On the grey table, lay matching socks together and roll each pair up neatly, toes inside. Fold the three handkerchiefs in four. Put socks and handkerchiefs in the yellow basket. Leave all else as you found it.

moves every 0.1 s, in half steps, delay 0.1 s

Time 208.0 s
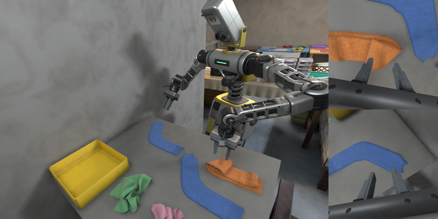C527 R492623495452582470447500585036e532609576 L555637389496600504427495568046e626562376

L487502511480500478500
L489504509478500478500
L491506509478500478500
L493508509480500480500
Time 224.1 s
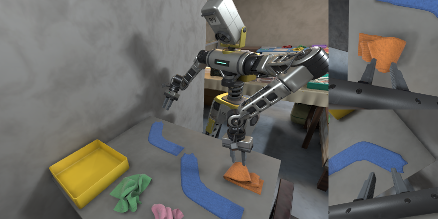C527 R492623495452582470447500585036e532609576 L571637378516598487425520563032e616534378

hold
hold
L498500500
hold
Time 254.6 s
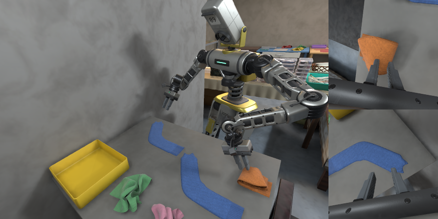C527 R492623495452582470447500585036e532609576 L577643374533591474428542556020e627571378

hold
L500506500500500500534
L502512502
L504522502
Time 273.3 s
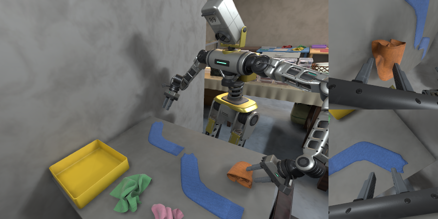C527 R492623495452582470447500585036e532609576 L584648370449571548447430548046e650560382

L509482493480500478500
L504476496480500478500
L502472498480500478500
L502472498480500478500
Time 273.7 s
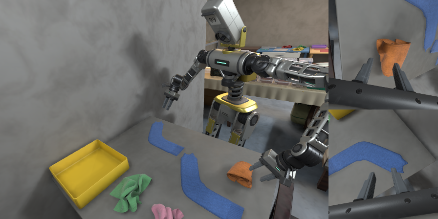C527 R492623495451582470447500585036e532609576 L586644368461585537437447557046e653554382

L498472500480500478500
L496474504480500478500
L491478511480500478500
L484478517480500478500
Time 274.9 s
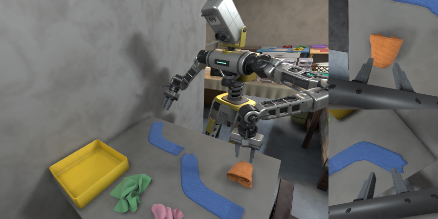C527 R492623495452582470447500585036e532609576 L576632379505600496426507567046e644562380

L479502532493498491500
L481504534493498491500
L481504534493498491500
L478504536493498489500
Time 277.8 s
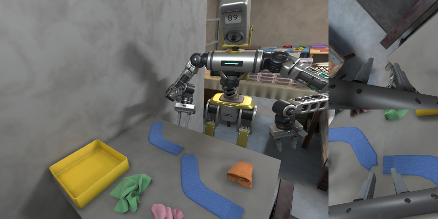C527 R517623432477582448409500541036e506609521 L634634391528596497405528511046e689577409

B500500574
B500500569
B500500563
B500500557
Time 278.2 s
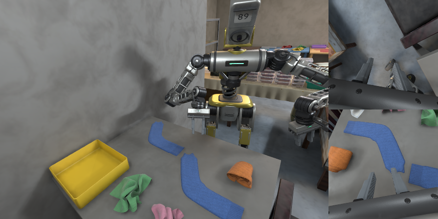C527 R536623414489582444402500519036e505609498 L659634400528596504405528489046e709577430

R498500500 B500500549
B500500540
B500500531
L498500498 B500500522
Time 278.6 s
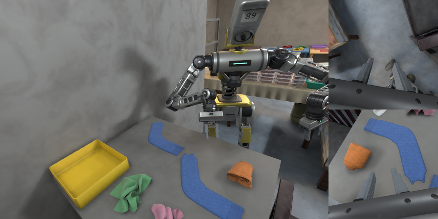C527 R550623404497582443400500504036e507609483 L674634409527596508407528475046e719577446

R498500502 B500500512
B503500500
B511500484
B523499466
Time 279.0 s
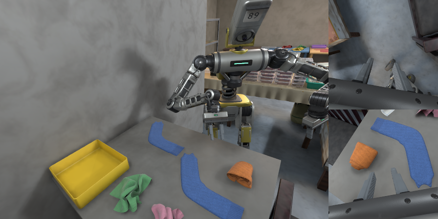C527 R554623402500582443400500500036e507609479 L678634411527596509408528471046e721577450

R498502498 L496502496 B535498450
R496502498 B543498440
B545498437
B542498440
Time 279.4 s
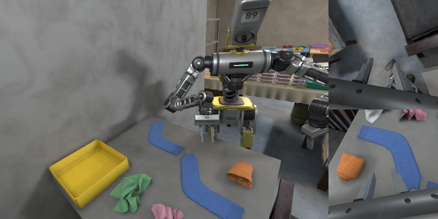C527 R541623398493582443401500511036e503609480 L665634393527596506406528481046e710578422

B535498449
B525499464
B512500483
B502500490
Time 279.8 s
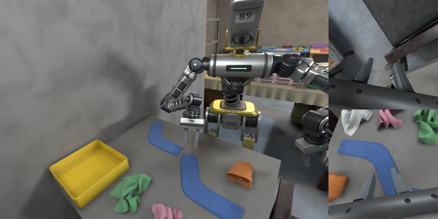C527 R521624393484582445404500528036e497609481 L643634368528596501404528497046e694578392

R504498502 L504498502 B498500481
B498500463
R498500500 L496500500 B500500447
B501500437
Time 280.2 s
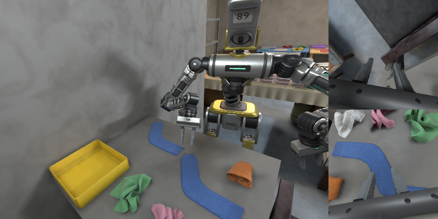C527 R515623398480582446406500535036e498609487 L635634364528596499404528504046e688577386

B501500433
B500500434
B500500439
B500500449
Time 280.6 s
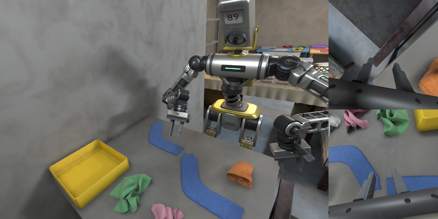C527 R501623416470582451415500552036e501609506 L612634360527596494407528523046e669578371

B500500464
B500500482
R500500498 L502500498
hold
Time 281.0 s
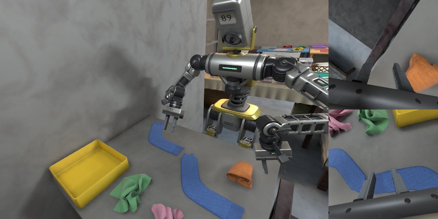C527 R495623428465582455421500561036e505609518 L598634360527596491410528533046e656578364

L502500500
hold
hold
R500500502 L500500502500500500491
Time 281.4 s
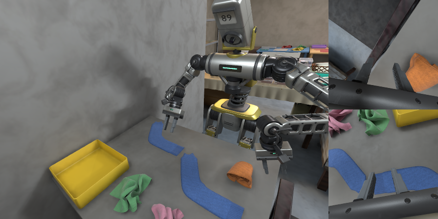C527 R495623428465582455421500561036e505609517 L599634359527596491410528533046e657578364

R497502510500502500500 L493496507500502502500
R494502520500506498500 L484492517500504504500
R486504539502510498500 L471486531497506506500
R481508554504514498500 L457482546497510508500
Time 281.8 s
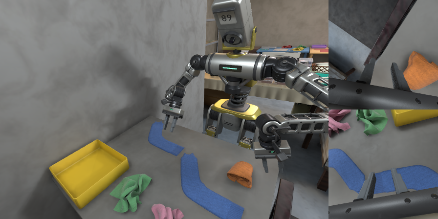C527 R495623430464582456422500563036e506609519 L598633361525596490410527534037e656578364

R480508562502516496500 L451480551497510510500e461502490
R482508561502518496500 L449480551497510510500e455488484
R482510559504518496500 L449482549497512510500e451488485
R480510558504518496500 L449484549497512510500e447490487
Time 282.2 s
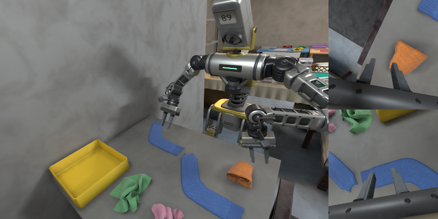C527 R491625442461584461430500571036e506606530 L588629371518597486411522540037e648578362

R482510557502518496500 L449488549497510510500e445490489
R485510555502516496500 L447490547497510510500e440492492
R485510553504516498500 L445494545497510510500e440492494
R485510551504516496500 L445498545497510510500e440500500
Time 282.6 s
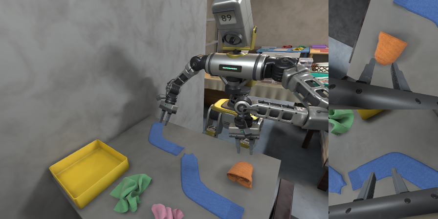C527 R487627454459586468440501580036e508601541 L577626382509598482413517547037e636576359

R485510547502516496500 L443500545497510510500e437504506
R485510547502516496500 L441500544499508508500e433494505
R487510547502516496500 L440502542499506508500e431494509
R487510547502514496500 L440504542497506508500e434504516
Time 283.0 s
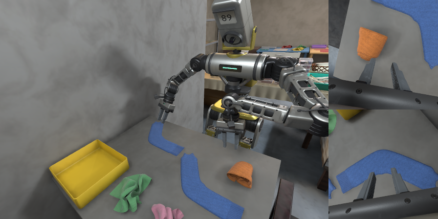C527 R484629463458587474448500586036e511596549 L566626390502598480416513552037e622576360

R488510545500514496500 L438504540497508508500
R490510545500514496500 L436504540499508508500
R490512543502516496500 L436506540499508508500
R490512543502516496500 L436508538499508508500
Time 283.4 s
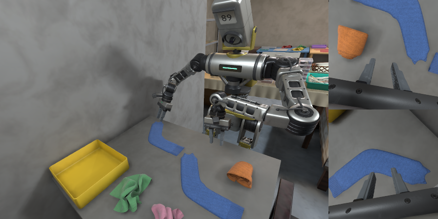C527 R481631475459589480459501591036e515592556 L551627400495598479418508557037e607577364

R490512541502514496500 L436510536497506508500
R490512539502514496500 L436510538497506508500
R490514537502514496500 L438510538497508510500e451500531
R490514537502514496500 L438510534499508510500
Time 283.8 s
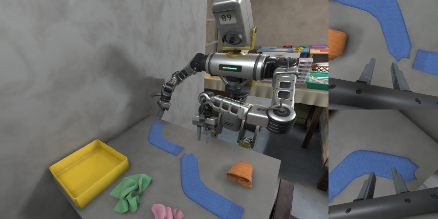C527 R479634483459590486468501595036e520591560 L539629407490597478420506560037e595579371

R492514535502516496500 L441510532499508508500
R493514533500516496500 L442512535499508508500
R493518531500514496500 L444516535497506508500
R493518529502514496500 L447520533497504506500
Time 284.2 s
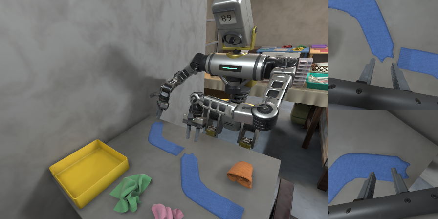C527 R477637491461592492480501598036e525591563 L524631416482596477424501565037e586580379

R493522527502512496500 L451530531498504504500
R493524527500512496500 L453540530498504504500
R493526525500514496500 L453548530498504504500
R496528522500512496500e506502501 L457550528498504502500
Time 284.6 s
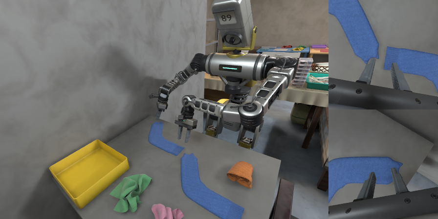C527 R476642497463593496490500599036e529592564 L513638423478595476426500567037e579582388

R497522514500508496500 L468540521
R499514510500506496500 L481526512500502502500
L491512505
hold
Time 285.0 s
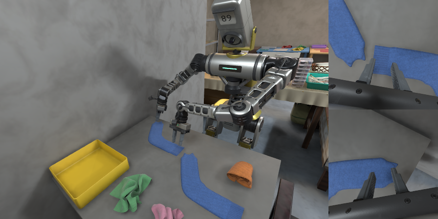C527 R475646501466594499497500600036e530593564 L506646427477594475427501569037e575585397

R500500500
hold
L500500500
R500504500 L500504500
R502510500 L500508502
R504518498 L500518502
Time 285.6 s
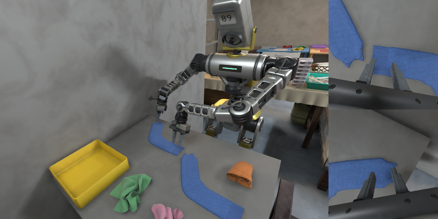C527 R475647501466594499497500600036e530593564 L505647427477594475428500569037e575586397

R506524499 L498524502
R506528499500500502500 L498528502
R506528499 L498528502
R504520498 L498520500
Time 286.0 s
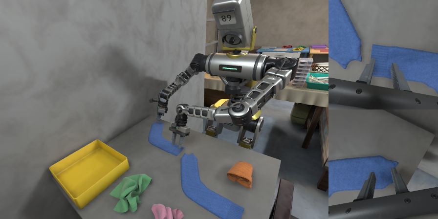C527 R476652501466594499497500600036e532595563 L505651428477594475428500569037e575588399

R502512498 L500512502
L500506500
L500502500
hold
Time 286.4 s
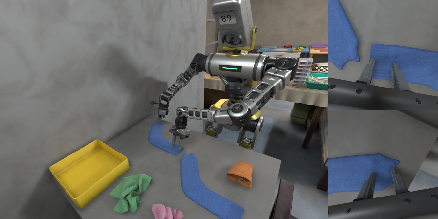C527 R477655500465594499497500600036e533596563 L505655428477594475428500569037e575589400

hold
R500502502 L500500500
R500504502 L500502500
R500506500 L500504500
R500506500 L500504500
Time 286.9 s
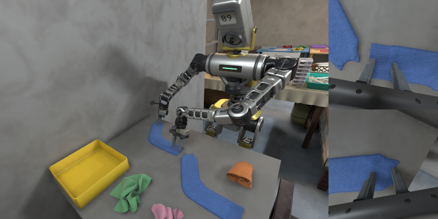C527 R476655501465594499497500600036e533596563 L505655428477594475428500569037e575589400

R500506500
R502506500 L500502500
L500504500
R500508500
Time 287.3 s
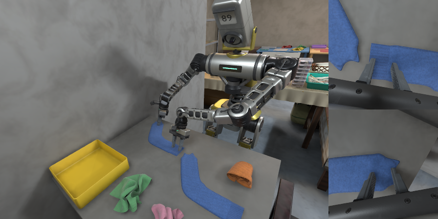C527 R476656501465594499497500600036e533596562 L505655428476594475428500569037e575589400

L500504500
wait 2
R500506500500500498496 L498504500500498500496
R500506496 L496504504
R501506492500500500496 L493502507500500500500
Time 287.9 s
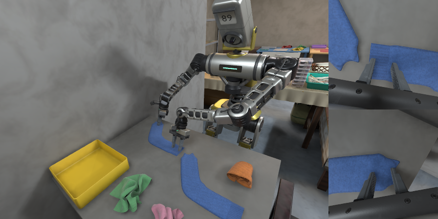C527 R476656500465594499497501600032e533596562 L505656428476594475427500569037e575589401

R501506488 L491504507500500500496
R501506488500500498496 L491504509
R501506488 L491504509500500500496
R501506490500500498496 L491504507
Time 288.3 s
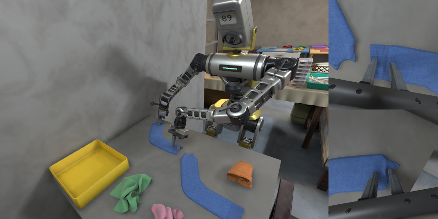C527 R477656499465594498497501600024e532597561 L504656429476594475427500568029e574589403

L496504504502500500496
R500506498500500500496 L498504502
L500504500500500500496
R500504500500500500496
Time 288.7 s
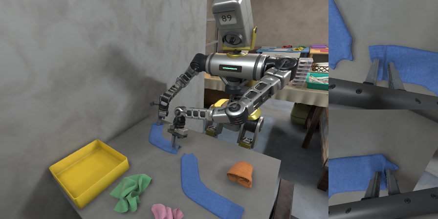C527 R476656497465594499497500600016e531598560 L503656430476594475427500568021e574589404

R500506500 L500504500500500500496
R502506500502500498497
L500504500500500500496
R500506502500500498497
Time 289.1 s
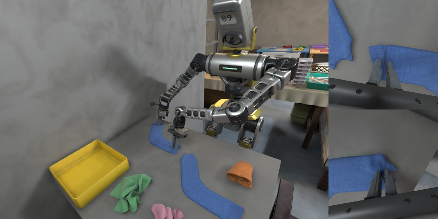C527 R477656497465594499497500600009e531598560 L502656430476594475427500568013e574589404

L500504500500500498497
R500506502500500500497
L500504500500500500497
hold
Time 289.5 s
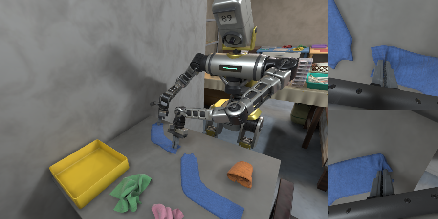C527 R476656497465594498497501600002e531598560 L502656430476594475427500568004e573589404

R502506502502500498505
hold
hold
R500496500 L500494498502500498505
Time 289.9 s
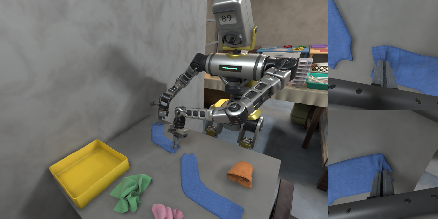C527 R477656497465594499497500600002e531598560 L502656430476594475427500569003e574589404

R500484496 L501480494
R499460488 L499458486500502500505
R502442480 L502442480500502500500
R505438474 L505440474
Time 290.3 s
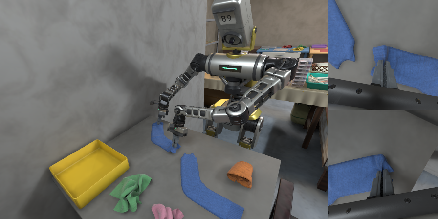C527 R477652496466594499497500600002e530598560 L502651429476594475428500569004e574588401

R505442470 L505442470
R510446465 L508444465e506470462
R514446457 L512446459
R515448451e450504461 L515450451
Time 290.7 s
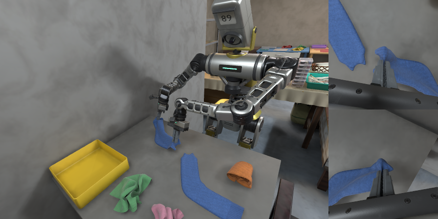C527 R478639490466594499497500600002e523598556 L504638423476594476428500569004e575582394

R515452447e438494458 L517454447500500498500
R515458445e432484457 L517458445
R515464445e430482453 L515464445
R514472443e437484448 L512470443
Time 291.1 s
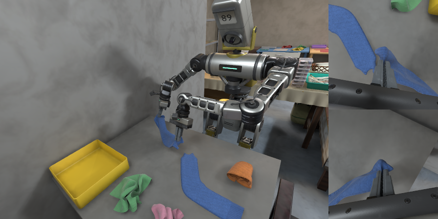C527 R481628479465594500497499600002e510597547 L507628412477594476428500569004e579577384

R510476443e446490440 L510476443
R506478440e454492435 L508480440
R504482436498500498500e459494432 L506482438
R501482432e463492428 L504482434
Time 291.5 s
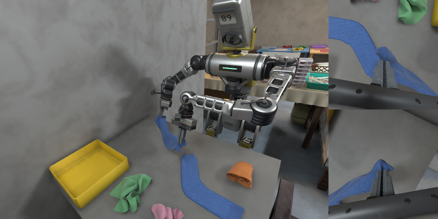C527 R484623466466594500498499600002e498595534 L510622399477594476428500569004e585574377

R499484432e467492426 L503484432
R499484430e469486427 L501486430
R499486430e471480429 L501488430
R499486430e477480429 L503488430
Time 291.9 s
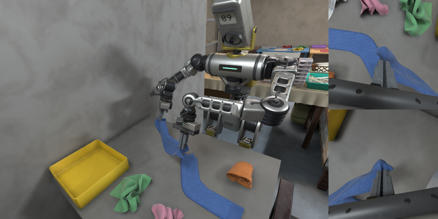C527 R484620454466594500498500600002e491593519 L510619387477594476428500569004e590571372

R501490430e485484430 L505490430
R503492430e491484431 L505492430
R505494430e490476435 L507494432
R511496431e490470437 L513498433
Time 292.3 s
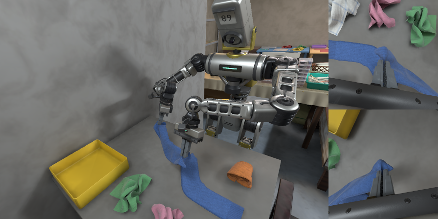C527 R484617438466594500498500600002e487589503 L511617372477594476428500569004e594569368

R515498431e490464437 L517500431
R521500428e497466431 L521500426
R528502424e503466426 L528500422
R532502421e509464425 L532502423
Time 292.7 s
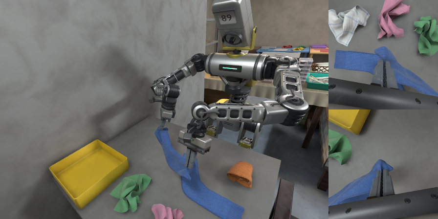C527 R487617421466594499498500600002e485582489 L514616355477594476428500569004e599568365

R532502423e513460425 L532502423
R531504429e519468432 L529504429
R527504434e524480438 L525504434
R517504447 L517506447
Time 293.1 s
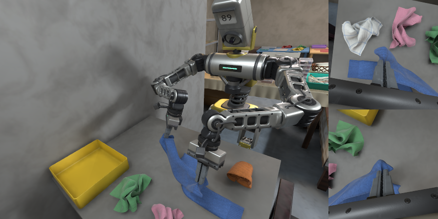C527 R493617407466594500498500600002e488574473 L520617340477594476428500569004e605567362

R506508460 L508510461
R496528476 L496526476
R489544487 L489544487
R490544495 L490546495
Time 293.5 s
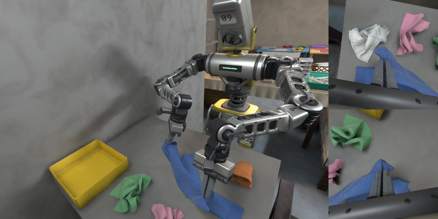C527 R496619396466594499498500600002e493574465 L523619330477594476428500569004e605567362

R492532499 L492532499
R496518502 L496516502
L498506502
R500500500
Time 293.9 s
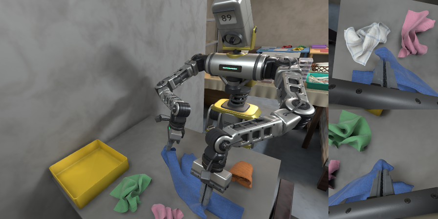C527 R494627395466594499497500600002e494577466 L521627329477594476428500569004e603571364

hold
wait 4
R502506500 L502504500
R506512503 L506512503
R514522505 L514524505
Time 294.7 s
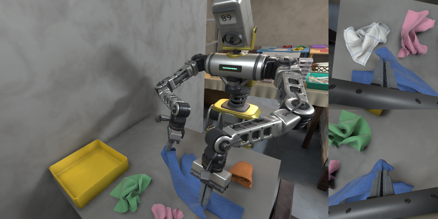C527 R494627395466594499497500600002e494577465 L521627329477594476428500569004e603571364

R519530508 L519530508
R523532508500500502500 L525534509500498502500
R525530509 L525532509
R527528509 L527530511
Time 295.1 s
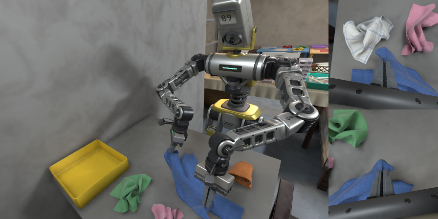C527 R498633397466594499498500600002e495581466 L525633330477594476427500569004e607574363

R529530511 L527528511
R531528511e506512501 L531528511
R531524511 L533526511
R533522513 L533524513e535504493
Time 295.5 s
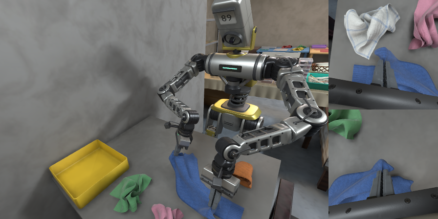C527 R503639399465594499498500600002e497584467 L530639332476594475427499568004e614577362

R535522513 L533522513
R535520513 L533520513
R535520513 L535520513
R535518513 L537518514
